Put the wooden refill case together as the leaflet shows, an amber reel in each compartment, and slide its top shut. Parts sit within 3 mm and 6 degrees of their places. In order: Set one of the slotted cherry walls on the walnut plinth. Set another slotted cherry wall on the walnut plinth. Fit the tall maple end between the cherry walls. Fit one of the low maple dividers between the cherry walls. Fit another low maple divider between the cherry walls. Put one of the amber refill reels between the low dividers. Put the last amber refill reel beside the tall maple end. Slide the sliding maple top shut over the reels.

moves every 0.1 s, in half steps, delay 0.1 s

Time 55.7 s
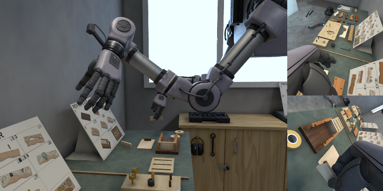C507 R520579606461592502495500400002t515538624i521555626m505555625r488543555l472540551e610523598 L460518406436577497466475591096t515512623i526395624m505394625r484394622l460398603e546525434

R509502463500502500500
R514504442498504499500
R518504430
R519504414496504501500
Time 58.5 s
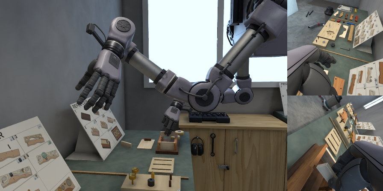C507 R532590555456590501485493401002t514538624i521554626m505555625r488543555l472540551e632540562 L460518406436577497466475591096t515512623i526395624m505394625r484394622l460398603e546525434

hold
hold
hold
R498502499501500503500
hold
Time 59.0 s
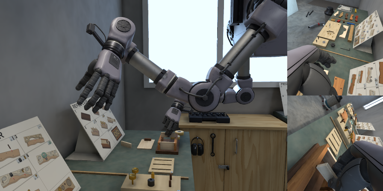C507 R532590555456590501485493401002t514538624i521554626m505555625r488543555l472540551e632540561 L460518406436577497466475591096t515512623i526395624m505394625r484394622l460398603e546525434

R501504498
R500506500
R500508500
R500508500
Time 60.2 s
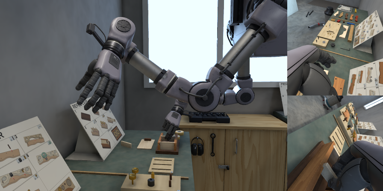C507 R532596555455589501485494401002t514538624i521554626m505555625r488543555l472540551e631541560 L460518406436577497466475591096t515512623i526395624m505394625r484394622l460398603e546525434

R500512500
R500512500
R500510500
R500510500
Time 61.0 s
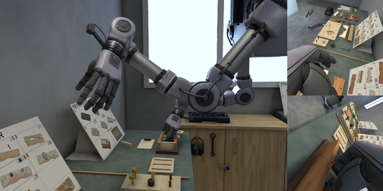C507 R532600555455589501485494401002t514537624i521554626m505554625r488543555l472540551e630541559 L460518406436577497466475591096t515512623i526395624m505394625r484394622l460398603e546525434

hold
hold
R500504500
hold
hold
R500500500
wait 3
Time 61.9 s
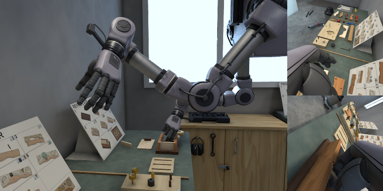C507 R532601555455589501485494401003t514537624i521555626m505555625r488543555l472540551e630541559 L460518406436577497466475591096t515512623i526395624m505394625r484394622l460398603e546525434

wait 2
Rt503521492i499486494m500490495
Rt501506498i500496499m500497499
Rt500499500i500501500m500501500
hold
Ri500501500m500501500
Rt500499500
Rt500497500i500503500m500503500
Rt500493499i501509499m500507499r500499503l500499503
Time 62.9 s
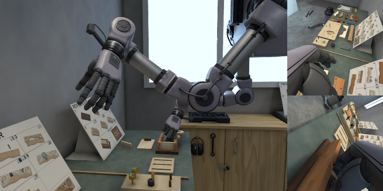C507 R532601555455589501485494401008t514534624i521557626m505557626r488543555l472540551e630541559 L460518406436577497466475591096t515512623i526395624m505394625r484394622l460398603e546525434

Rt501495500i501507499r500499505l500499504
Rt501498500i500504499m500504500r500499506l500499505
Rr500499505l500499505
Rr500499505l500499504
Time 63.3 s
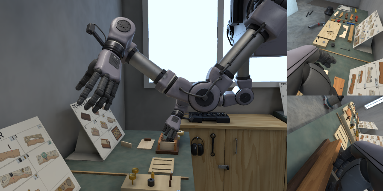C507 R532601555455589501485494401018t515530624i522563625m505563625r488542561l473539556e630541559 L460518406436577497466475591096t515512623i526395624m505394625r484394622l460398603e546525434

Rr500499504l500499503
Rr500499503
Rl500500501
R500496500t500498500i500502500m500502500l500500501
R500480500
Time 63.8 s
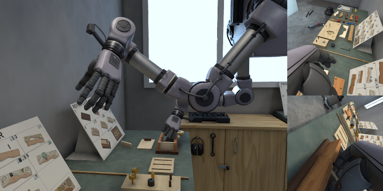C507 R532601555455589501485494401018t515530624i522563625m505563625r489540566l473538559e630541559 L460518406436577497466475591096t515512623i526395624m505394625r484394622l460398603e546525434

R497462501m500502500
R487444502500504500500
R470440503500510500500
R436452505501518498500
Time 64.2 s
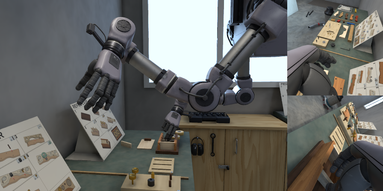C507 R530592555455589502483494402022t515528624i522565625m505565625r489540566l473538559e630541560 L460518406436577497466475591096t515512623i526395624m505394625r484394622l460398603e546525434

R407470509501526496500
R388484511503532497500
R388492511503534497500
R390496511503536497500
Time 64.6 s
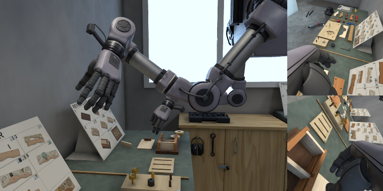C507 R511586557458590511465495406022t515528624i522565625m505565625r489540566l473538560e612543552 L460518406436577497466475591096t515512623i526395624m505394625r484394622l460398603e546525434

R387500513504536495500
R388504511503534497500
R396508511503532497500
R413512508503526497500
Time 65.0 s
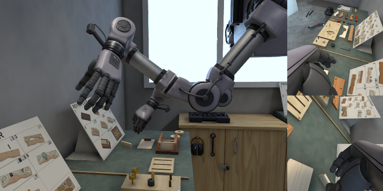C507 R489587560465591521443498418022t515528624i522565625m505565625r489540566l473538560e591539546 L460518406436577497466475591096t515512623i526395624m505394625r484394622l460398603e546525434

R429516507503520499500
R452522506503514499500
R474524504
R489516501500504500500
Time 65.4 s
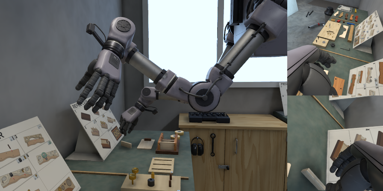C507 R476590562470592526433500426022t515528624i522565625m505565625r489540566l473538560e580535545 L460518406436577497466475591096t515512623i526395624m505394625r484394622l460398603e546525434

hold
hold
hold
hold
R502516501
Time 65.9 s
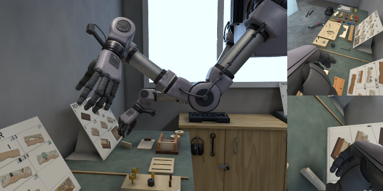C507 R475591562470592527432500426022t515528624i522565625m505565625r489540566l473538560e580535545 L460518406436577497466475591096t515512623i526395624m505394625r484394622l460398603e546525434

R504532501
R504540501502500501500
R502540501
R500534500
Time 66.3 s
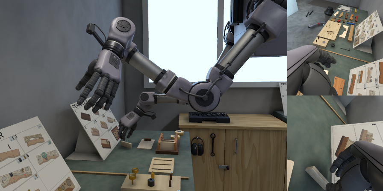C507 R476598562470592527432500426022t515528624i522565625m505565625r489540566l473538560e579534545 L460518406436577497466475591096t515512623i526395624m505394625r484394622l460398603e546525434

R500528500
R500522500
R501520498
hold
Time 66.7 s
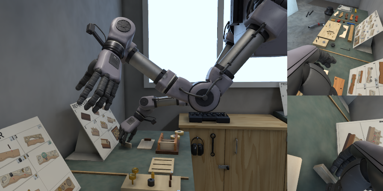C507 R476603562470591527432500426022t515528624i522565625m505565625r489540566l473538560e578534545 L460518406436577497466475591096t515512623i526395624m505394625r484394622l460398603e546525434

R500504500
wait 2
Rt500502500m500498500
Rt500505500i500496500m500495500
Rt500505500
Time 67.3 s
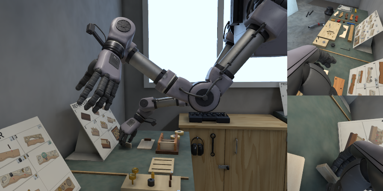C507 R476604562470591527432500426021t515529624i522565625m505564625r489540566l473538560e577534546 L460518406436577497466475591096t515512623i526395624m505394625r484394622l460398603e546525434

Rt500505500m500495500
Rt500504500i500496500m500495500
Rt500504500i500496500m500495500
Rt500504500i500496500m500495500
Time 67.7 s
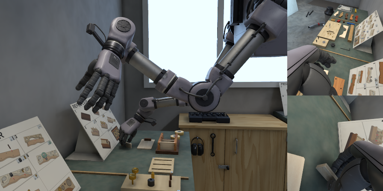C507 R476604562470591527432500426009t515535624i522560625m505558625r489540566l473538560e577534546 L460518406436577497466475591096t515512623i526395624m505394625r484394622l460398603e546525434

Rt500504500i500496500m500495500
Rt500499500i500496500m500500499
Rt500502499i500499500m500498499
Rt501514495i500496498m500493497r500500499l500500499
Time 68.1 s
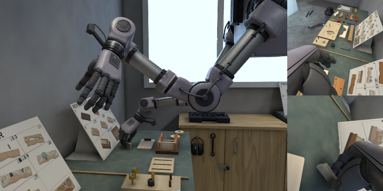C507 R476604562470591527432500426006t515535625i521556626m505556626r489540566l473538560e577534546 L460518406436577497466475591096t515512623i526395624m505394625r484394622l460398603e546525434

Rt503526490i499491496m500488495r500500497l500500497
R500496500t504532485i499486494m500485492
R502482501500498500500i499485494r500500497
R504464501500496500500m500485491r500500497l500500498
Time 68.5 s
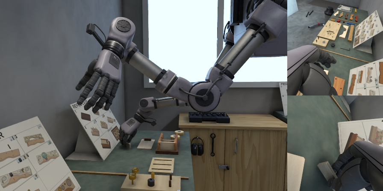C507 R476604562470591527432500426002t515539624i521557625m505555626r489540563l473538557e578534546 L460518406436577497466475591096t515512623i526395624m505394625r484394622l460398603e546525434

R510446503500492500500t504529486l500500498
R520434504498486499500i499484493r500500497l500500498
R541428509497482501500r500501497l500500498
R565432514497478501500
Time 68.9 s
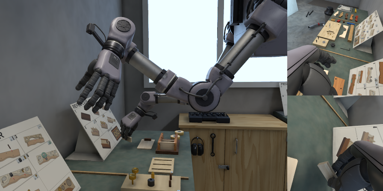C507 R479592562468591525438499422002t515539624i521557625m505555625r489540560l473538555e584537547 L460518406436577497466475591096t515512623i526395624m505394625r484394622l460398603e546525434

R587450517497474501500r500501498l500501498
R600466521496472501500
R607482521496470499500r500501498l500501498
R609492522496470499500
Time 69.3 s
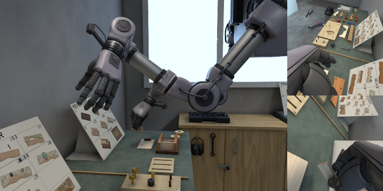C507 R496582566463591517453497412002t515539624i521557625m505555625r488541557l473539553e602541557 L460518406436577497466475591096t515512623i526395624m505394625r484394622l460398603e546525434

R609500522496470501500
R610504522496472501500m500485492r500501500l500501499
R604506522496474499500
R598510520496476499500
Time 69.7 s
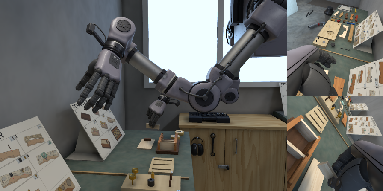C507 R518582570460591508471496404002t515539624i521557625m505555625r488543556l472539551e622538573 L460518406436577497466475591096t515512623i526395624m505394625r484394622l460398603e546525434

R583516518496482501500
R565522512497486501500
R544526507498490499500
R520526504
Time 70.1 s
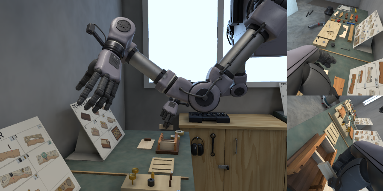C507 R534585573459591502483495402002t515539624i521557625m505555625r488543556l472540551e634532583 L460518406436577497466475591096t515512623i526395624m505394625r484394622l460398603e546525434

R506518502
R502506501500498500500
hold
R500500500
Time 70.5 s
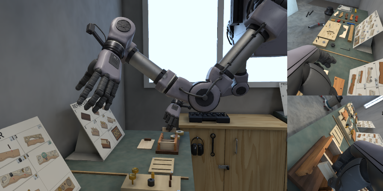C507 R536588573459591501485494401002t515539624i521557625m505555625r488543556l472540551e634532583 L460518406436577497466475591096t515512623i526395624m505394625r484394622l460398603e546525434

hold
R500504500503494499500
R499506502504488499500t503528487l500501500
R497508501506486500500
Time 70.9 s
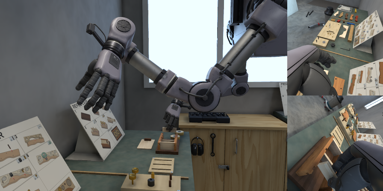C507 R536589573460591501488495401002t515539624i521557625m505555625r488543556l472540551e633532582 L460518406436577497466475591096t515512623i526395624m505394625r484394622l460398603e546525434

R500510500506486500500
hold
R500502500502496501500
hold
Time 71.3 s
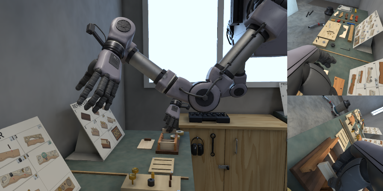C507 R535590573459591501495499400002t515539624i521557625m505555625r488543556l472541551e631533581 L460518406436577497466475591096t515512623i526395624m505394625r484394622l460398603e546525434

R500500500
hold
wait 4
R502502501502502501500
R502504501
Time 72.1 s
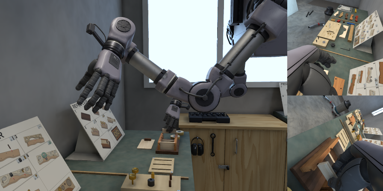C507 R535590573459591501495499400002t515539624i521557625m505555625r488543556l472541551e631533581 L460518406436577497466475591096t515512623i526395624m505394625r484394622l460398603e546525434

R500506500
R497508501
R500508500
R502512501
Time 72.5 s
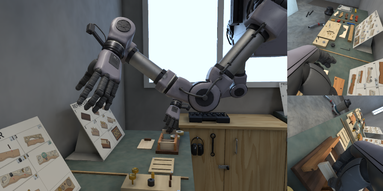C507 R535592573459591502495500400002t515539624i521557625m505555626r488543556l472541551e631534580 L460518406436577497466475591096t515512623i526395624m505394625r484394622l460398603e546525434

R502512501
R500512500
R500512500
R500512500
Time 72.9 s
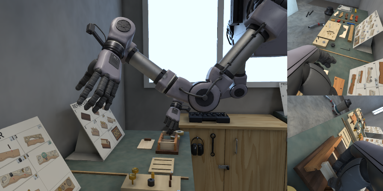C507 R536594573459591502495500400002t515539624i521557625m505555626r488543556l472541551e630535579 L460518406436577497466475591096t515512623i526395624m505394625r484394622l460398603e546525434

R499512502
R499512502
R500512500
R500512500
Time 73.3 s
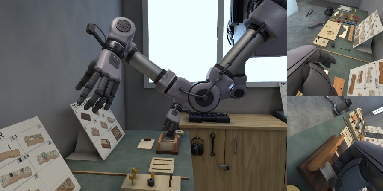C507 R535597573459591502495500400002t515539624i521557625m505555626r488543556l472541551e630535577 L460518406436577497466475591096t515512623i526395624m505394625r484394622l460398603e546525434

R500512500
R500510500
R500508500
R500508500
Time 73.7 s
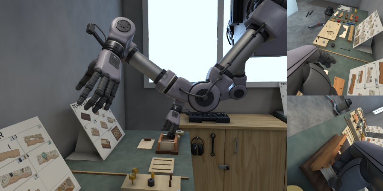C507 R536599573459591502495500400002t515539624i521557625m505555626r488543556l472541551e629536576 L460518406436577497466475591096t515512623i526395624m505394625r484394622l460398603e546525434

R500508500
R500508500
hold
R500504500
